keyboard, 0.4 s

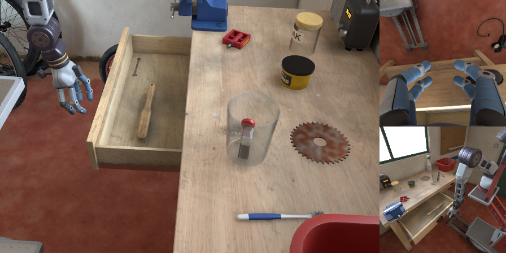R -318 818 979, 25 97 -3, 15 -1 99, 45, tips 19 -31 146, 18 31 147, -18 31 147, -18 -31 146. Camera 890, 2 68 73, 100 -3 0

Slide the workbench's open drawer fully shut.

> d52 f14 s1 k1 q4 l4
